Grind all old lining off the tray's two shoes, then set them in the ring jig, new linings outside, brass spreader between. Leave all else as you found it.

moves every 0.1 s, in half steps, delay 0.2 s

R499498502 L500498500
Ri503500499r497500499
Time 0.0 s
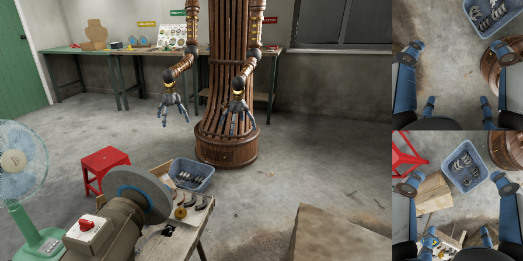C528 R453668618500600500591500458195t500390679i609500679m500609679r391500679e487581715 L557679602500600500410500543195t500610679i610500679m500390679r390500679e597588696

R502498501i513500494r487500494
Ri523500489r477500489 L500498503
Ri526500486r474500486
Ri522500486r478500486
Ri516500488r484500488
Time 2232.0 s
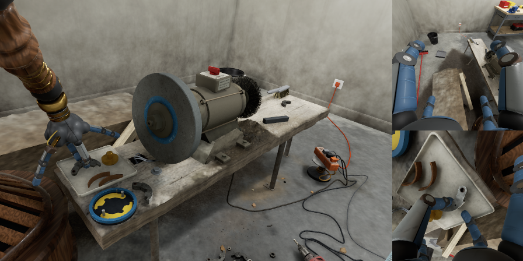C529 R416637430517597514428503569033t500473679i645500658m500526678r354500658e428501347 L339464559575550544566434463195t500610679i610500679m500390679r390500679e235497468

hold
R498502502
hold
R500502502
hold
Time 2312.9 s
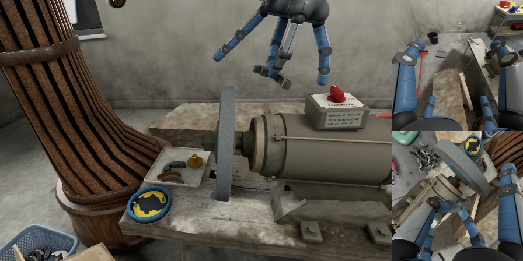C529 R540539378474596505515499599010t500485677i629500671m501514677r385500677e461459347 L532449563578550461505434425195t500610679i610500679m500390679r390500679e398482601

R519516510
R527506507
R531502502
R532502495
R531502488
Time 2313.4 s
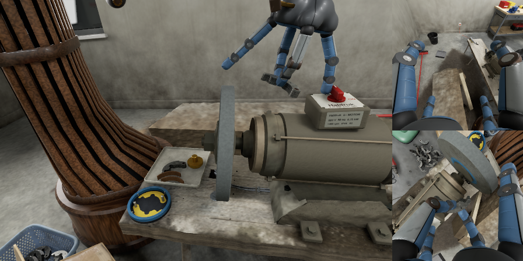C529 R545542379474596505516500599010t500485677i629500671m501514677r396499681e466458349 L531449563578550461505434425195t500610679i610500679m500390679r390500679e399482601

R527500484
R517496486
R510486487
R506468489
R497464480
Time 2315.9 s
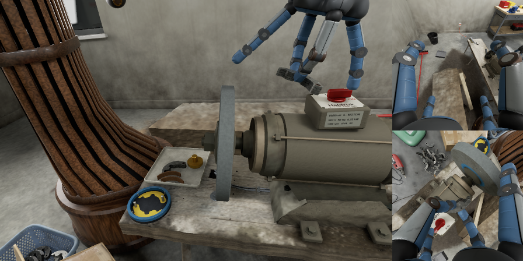C529 R548536366474597504515500599010t500485677i629500671m501514677r385500677e466453345 L532449563578550461505434425195t500610679i610500679m500390679r390500679e398482601

R500518503
R501532504
R506530508
R511520511
R514510520
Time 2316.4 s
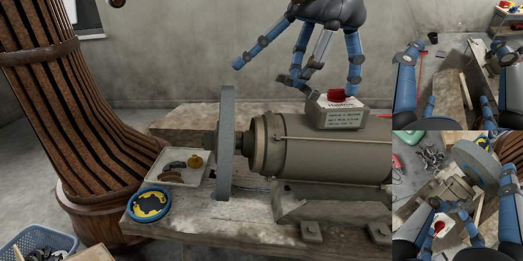C529 R548541367474596505516500599009t500485677i629500671m500514677r385500677e467454346 L532449563578550461505434425195t500610679i610500679m500390679r390500679e398482601

R514504525
R512500531
R506500534
R499502535
R493500538
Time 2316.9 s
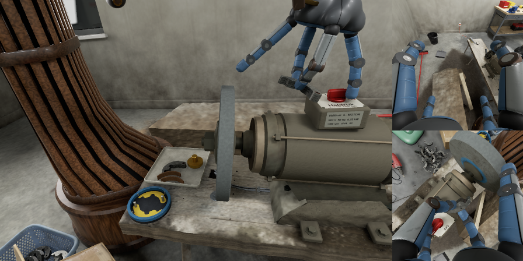C529 R551542371474597504518501598009t500485677i629500671m500514677r387490677e470455349 L532449562577550461504434425195t500610679i610500679m500390679r390500679e399482601

R491496535
R492490523e489508500
R497470509
R503454500
R504466499
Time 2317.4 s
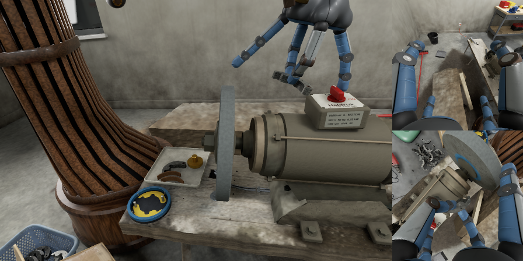C529 R550537377474597504516500599009t500485677i629500671m500514677r384500677e469456349 L532449563578550461505434425195t500610679i610500679m500390679r390500679e398482601

hold
hold
R501502501
R501500501
hold
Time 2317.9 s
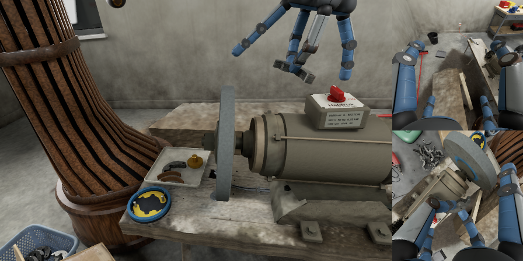C529 R550534377474597504515500599009t500485677i629500671m500514677r385500677e469455348 L532449563578550461505434425195t500610679i610500679m500390679r390500679e398482601

R476498522497502497500
R433498555496506493500
R399496578494510492500
R388492586493510490500
R391492589493510490500e407528493
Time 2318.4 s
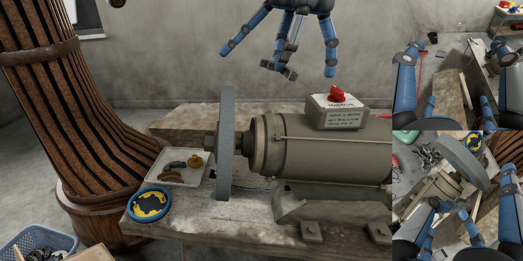C529 R537534386479598503520502598009t500485677i629500671m500514677r385500677e457461347 L532449562577550461504434425195t500610679i610500679m500390679r390500679e398482601

R392496588494510492500e421512487
R399508586496514493500e428520499
R413526589493522493500e435536521
R435548590490528493500
R459570588489534494500
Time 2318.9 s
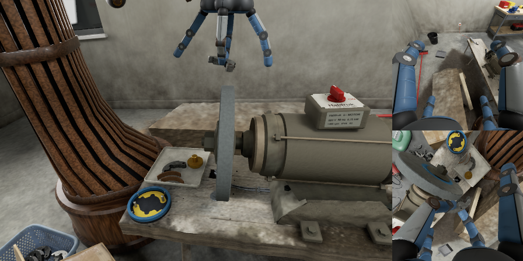C529 R510535409490599498533505594009t500485677i629500671m500514677r385500677e436469349 L532449563577550461505434425195t500610679i610500679m500390679r390500679e399482601

R480564567491528494500
R493532533496514499500
hold
R503502500
hold
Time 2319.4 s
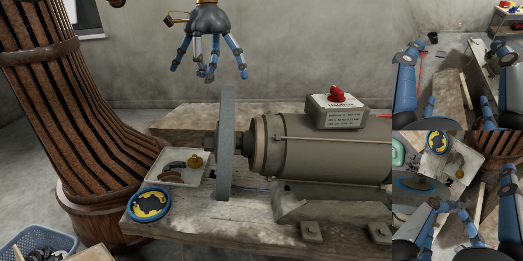C529 R504546423493600493551509585009t500485677i629500671m500514677r385500677e433478359 L532449563577550461505434425195t500610679i610500679m500390679r390500679e399482601

R501500501
hold
hold
hold
R503520483499496504500
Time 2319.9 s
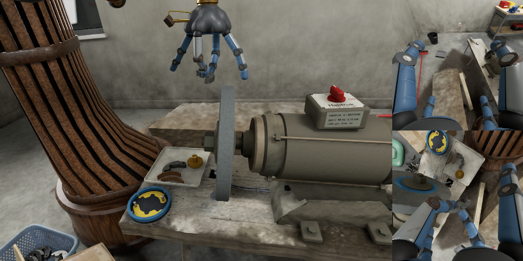C529 R504546422493600494551509586009t500485677i629500671m500514677r385500677e433478359 L532449563578550461505434425195t500610679i610500679m500390679r390500679e399482601

R502536466499494507500
R502540460499494510500
R502536463500494508500
R504528470
R504520479
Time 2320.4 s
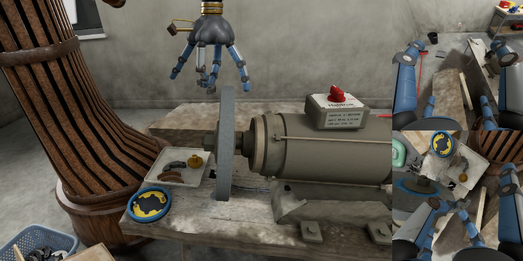C529 R504554414487599493546513588009t500485677i629500671m500514677r385500677e433476357 L532449563578550461505434425195t500610679i610500679m500390679r390500679e399482601

R503510491
hold
hold
hold
hold
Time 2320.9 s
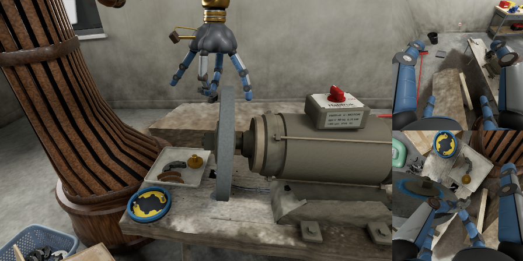C529 R504556411487599493546512588009t500485677i629500671m500514677r385500677e432476356 L532449563578550461505434425195t500610679i610500679m500390679r390500679e399482601

hold
hold
hold
hold
hold
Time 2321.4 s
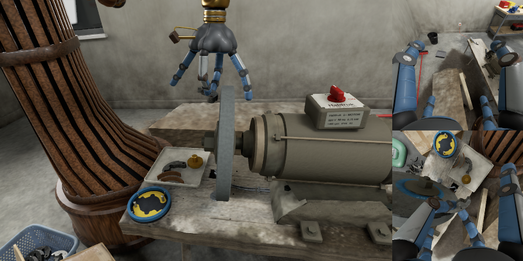C529 R504556411487599493546512588009t500485677i629500671m500514677r385500677e432476356 L532449563578550461505434425195t500610679i610500679m500390679r390500679e399482601

R501502501499500501500
hold
hold
hold
hold
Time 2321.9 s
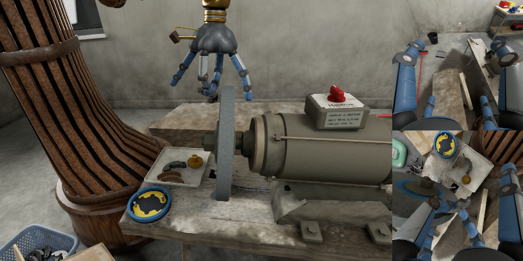C529 R504556411486599493546513588009t500485677i629500671m500514677r385500677e433476356 L532449563578550461505434425195t500610679i610500679m500390679r390500679e399482601

hold
hold
hold
hold
hold
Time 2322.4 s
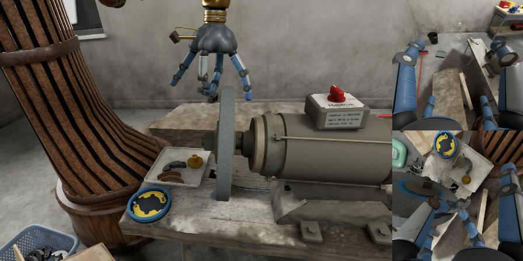C529 R504556411486599493546513588009t500485677i629500671m500514677r385500677e433476356 L532449563578550461505434425195t500610679i610500679m500390679r390500679e399482601

hold
hold
R507500501500500506500e508494494
R513500501502500510500
R513500501500500508500
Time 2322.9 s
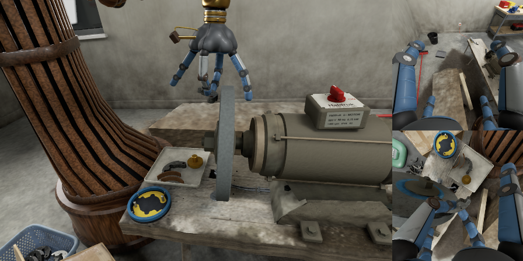C529 R505556411484598493545514588009t500485677i629500671m500514677r385500677e434476356 L532449563578550461505434425195t500610679i610500679m500390679r390500679e399482601

R510500501
R507500501
R507502501
hold
Rt500515491m501481489
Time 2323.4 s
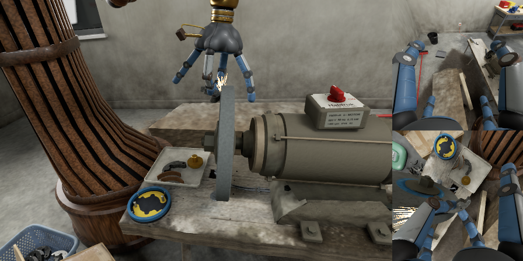C529 R507556411481598493545515588010t500485677i629500671m499514677r385500677e437476357 L532449563578550461505434425195t500610679i610500679m500390679r390500679e399482601

hold
hold
hold
hold
hold
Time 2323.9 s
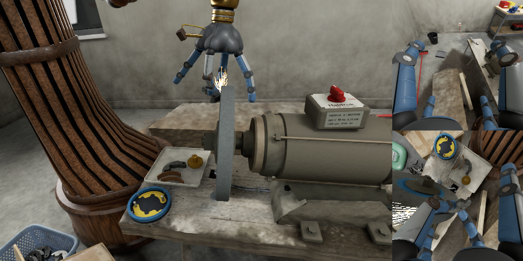C529 R507556411481598493545515588010t500485677i629500671m499514677r385500677e437476357 L532449563578550461505434425195t500610679i610500679m500390679r390500679e399482601

R504500501
R504502501500500497500
R504502501
R504502501500498500500m503482489
hold
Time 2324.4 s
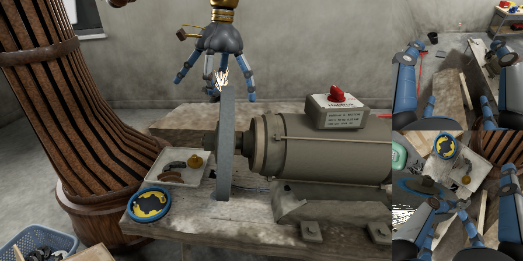C529 R507556411482598493546515588010t500484677i629500671m499514677r385500677e437476357 L532449563578550461505434425195t500610679i610500679m500390679r390500679e399482601

hold
hold
hold
hold
hold
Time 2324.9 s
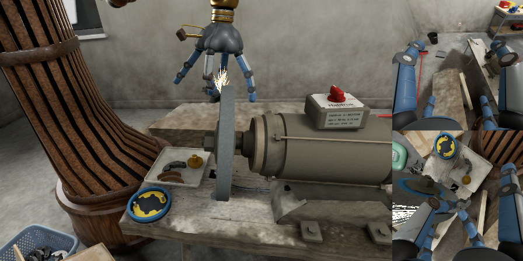C529 R507556411482598493546515588010t500484677i629500671m499514677r385500677e437476357 L532449563578550461505434425195t500610679i610500679m500390679r390500679e399482601

R506502503500498497500
hold
Rt499516491m504482489
hold
hold
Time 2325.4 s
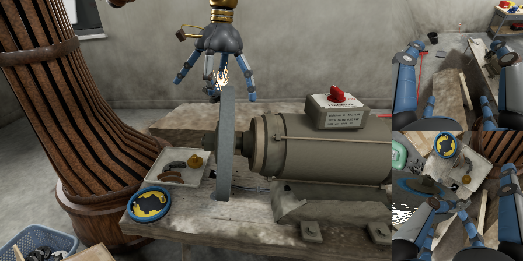C529 R507556411483598493546515588010t500484677i629500671m498514677r385500677e437476357 L532449563578550461505434425195t500610679i610500679m500390679r390500679e399482601

hold
hold
hold
hold
hold
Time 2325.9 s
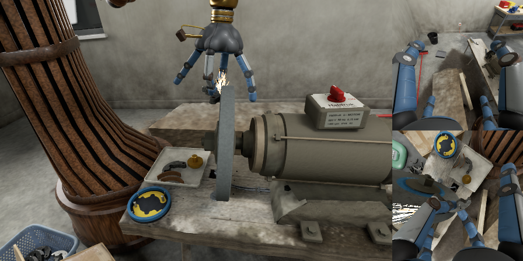C529 R507556411483598493545514588008t500486677i629500671m499513677r385500677e437476357 L532449563578550461505434425195t500610679i610500679m500390679r390500679e399482601

hold
Rt499515491m505482489
hold
hold
R504502501500500497500
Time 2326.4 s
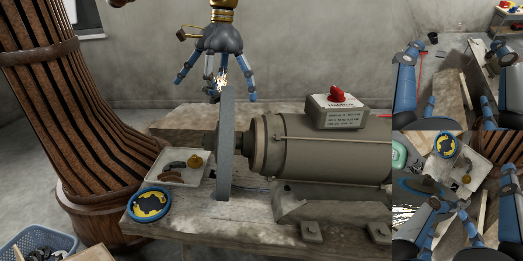C529 R507556411483598493545514588008t500486677i629500671m499513677r385500677e437476357 L532449563578550461505434425195t500610679i610500679m500390679r390500679e399482601

hold
hold
hold
Rt499515490
Rt499515490
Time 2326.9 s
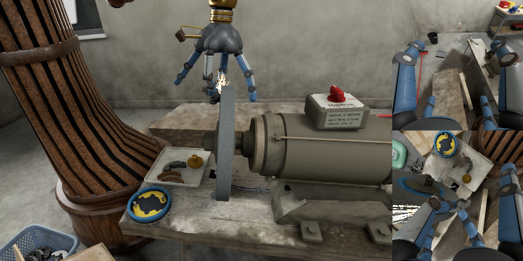C529 R507556411484598493546514588008t500486677i629500671m499513677r385500677e436476357 L532449563578550461505434425195t500610679i610500679m500390679r390500679e399482601

Rt499515490
Rt499515490m506482489
R506502503t499515491
R507502501499498499500t499515491
Rt499515491
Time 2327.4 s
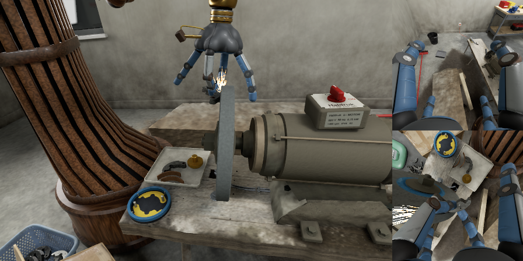C529 R507556411484598493546514588008t500486677i629500671m499513677r385500677e436476357 L532449563578550461505434425195t500610679i610500679m500390679r390500679e399482601

Rt498516490
Rt498516490m506483490
Rt498516490
Rt498516490
Rt499516490
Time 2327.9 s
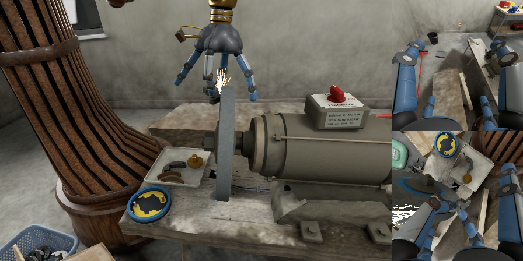C529 R507556411484598492546514588008t500485677i629500671m499513677r385500677e436476357 L532449563578550461505434425195t500610679i610500679m500390679r390500679e399482601

Rt499516490m507483489
R503502503501498499500t498516490
R494502503500498497500t498516490
R484500504500498497500t498516490
R483500506500498497500t498516490
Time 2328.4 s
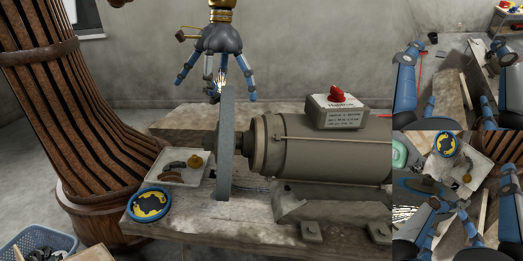C529 R507557411485599492546514588008t500485677i629500671m500513677r385500677e435476356 L532449563578550461505434425195t500610679i610500679m500390679r390500679e399482601

R487496507t498516490m501482489
R493490516t498515490m496481489
R497484520t499515490
R499490516t499515491m495481489
hold
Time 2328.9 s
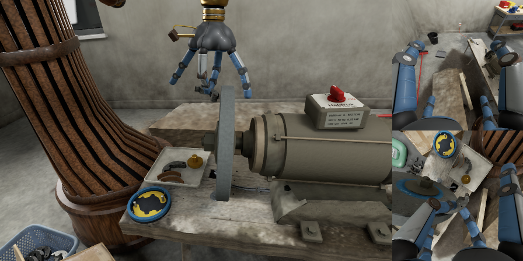C529 R504554414487599492546513588008t500486677i629500671m506515678r385500677e433476356 L532449563578550461505434425195t500610679i610500679m500390679r390500679e399482601

hold
hold
Rt499515491m494480488
hold
hold
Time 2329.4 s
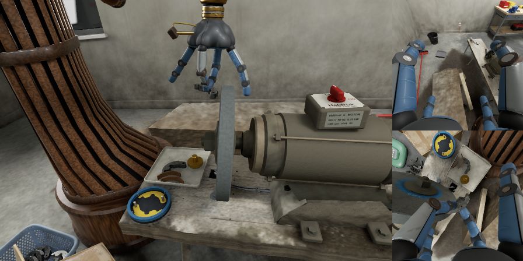C529 R503554414487599492546513588009t500486677i629500671m505515678r385500677e433476356 L532449563578550461505434425195t500610679i610500679m500390679r390500679e399482601

hold
hold
Rm494480488
R501494504
R493464516
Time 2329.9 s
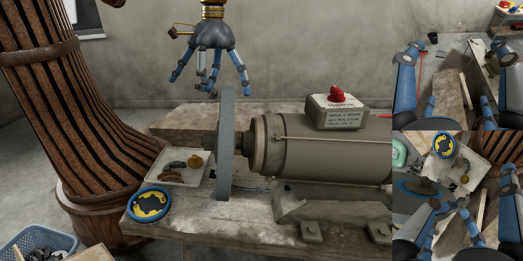C529 R503554414487599492546513588009t500486677i629500671m504515678r385500677e433476356 L532449563578550461505434425195t500610679i610500679m500390679r390500679e399482601

R481434526501494499500
R459432522507470490500m493480487e474460447
R442446511510444481500e458426411
R432460504510430476500e449404397
R436470502507430476500
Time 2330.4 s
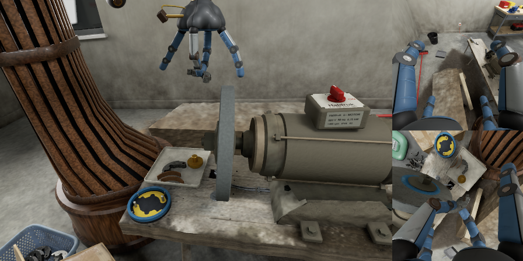C529 R496540418496600494526507596009t500486677i629500671m502515678r385500677e429469347 L532449563578550461504434425195t500610679i610500679m500390679r390500679e399482601

R459484502504454484500
hold
hold
hold
hold
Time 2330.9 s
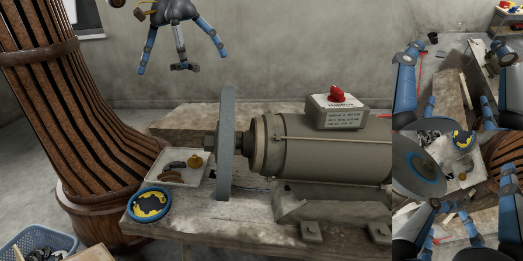C529 R487536418510599499493502600008t500486677i629500671m499514677r385500677e424456335 L532449563578550461505434425195t500610679i610500679m500390679r390500679e399482601

Rt501515490m499481488
hold
hold
R501500501
hold
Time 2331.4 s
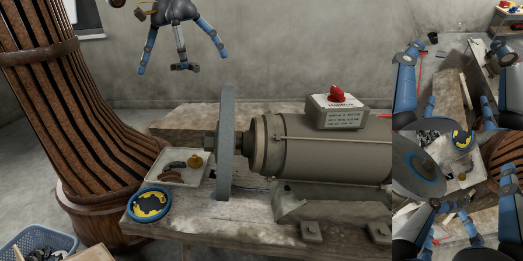C529 R487536418510600499493502600008t500486677i629500671m499514677r385500677e424456335 L532449563578550461505434425195t500610679i610500679m500390679r390500679e399482601

hold
hold
hold
Rt500514491m500480488
hold
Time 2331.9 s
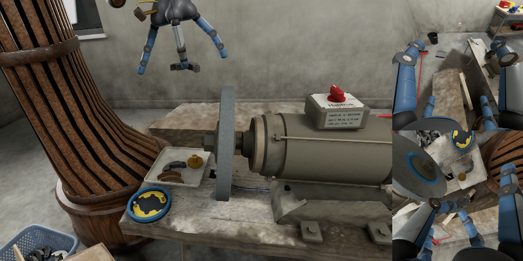C529 R487536418510600499493502600008t500486677i629500671m499514677r385500677e424456335 L532449563578550461505434425195t500610679i610500679m500390679r390500679e399482601

hold
hold
hold
hold
hold
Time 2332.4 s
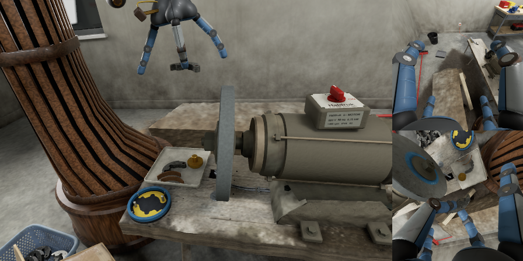C529 R487536418510600499493502600008t500486677i629500671m499514678r385500677e424456335 L532449563578550461505434425195t500610679i610500679m500390679r390500679e399482601

hold
hold
hold
hold
hold
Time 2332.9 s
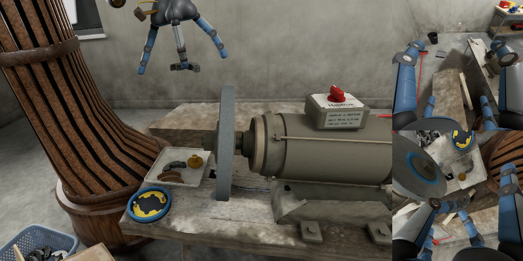C529 R487536418510600499493502600008t500486677i629500671m499514678r385500677e424456335 L532449563578550461505434425195t500610679i610500679m500390679r390500679e399482601

hold
hold
hold
Rm501480487
hold
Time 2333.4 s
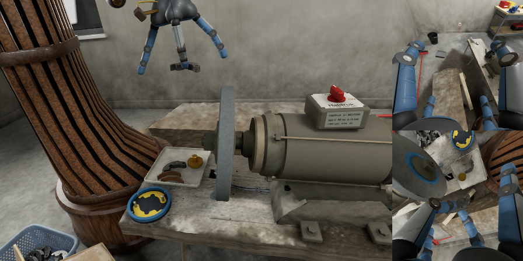C529 R487536418510600499493502600008t500486677i629500671m499514678r385500677e424456335 L532449563578550461505434425195t500610679i610500679m500390679r390500679e399482601

hold
hold
hold
hold
hold
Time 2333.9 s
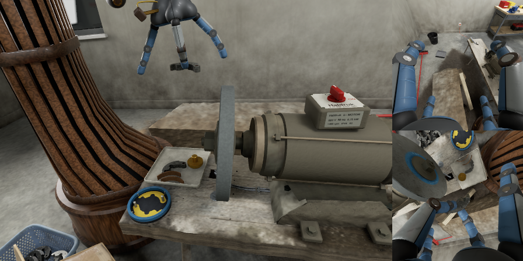C529 R487536418510600499493502600008t500486677i629500671m500514677r385500677e424456335 L532449563578550461505434425195t500610679i610500679m500390679r390500679e399482601

hold
hold
hold
hold
hold
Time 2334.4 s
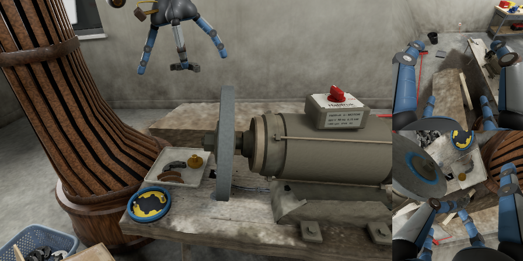C529 R487536418510600499493502600008t500486677i629500671m500514677r385500677e424456335 L532449563578550461505434425195t500610679i610500679m500390679r390500679e399482601

hold
hold
hold
hold
hold
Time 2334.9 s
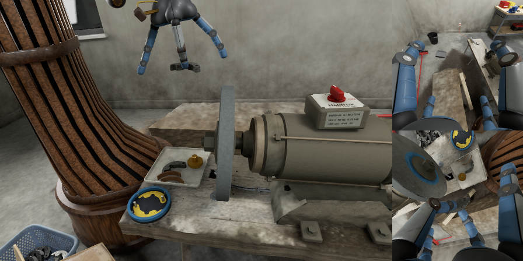C529 R487536418510600499493502600008t500486677i629500671m500514677r385500677e424456335 L532449563578550461505434425195t500610679i610500679m500390679r390500679e399482601

hold
hold
hold
hold
hold
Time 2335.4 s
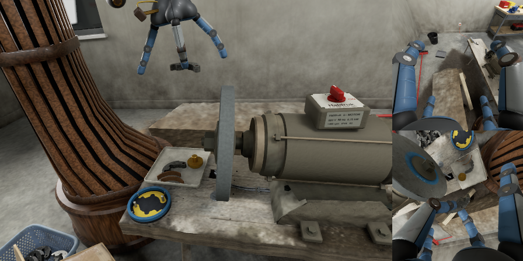C529 R487536418510600499493502600008t500486677i629500671m500514677r385500677e424456335 L532449563578550461505434425195t500610679i610500679m500390679r390500679e399482601

hold
hold
hold
hold
hold
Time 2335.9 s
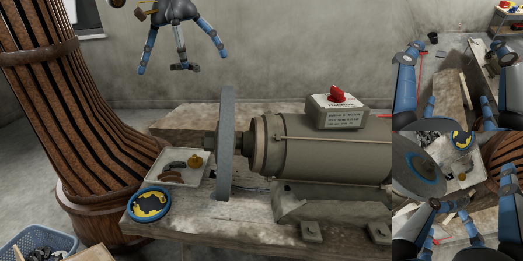C529 R487536418510600499493502600008t500486677i629500671m500514677r385500677e424456335 L532449563578550461505434425195t500610679i610500679m500390679r390500679e399482601

R549492481500528511500
R596484459500552523500
R615484448500554525500e551536536
R611488441499542524500e563516525
R598496434499520518500e559494505
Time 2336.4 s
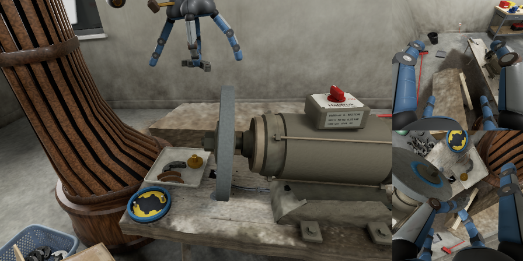C529 R502533410496600499522502598008t500486677i630500671m500514677r385500677e431463342 L532449563578550461505434425195t500610679i610500679m500390679r390500679e399482601

R587504431502498513500
R581508425504488510500
R581510425506486508500
R582510424506486508500
R580512430506488508500
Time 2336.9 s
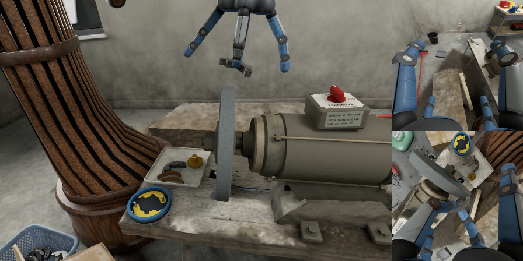C529 R526534391481598502523502597008t500486677i630500671m500514677r385500677e449458341 L532449563578550461505434425195t500610679i610500679m500390679r390500679e399482601

R563520444504490507500
R542528463501492504500
R524532484
R513530501
R516520510m502480487
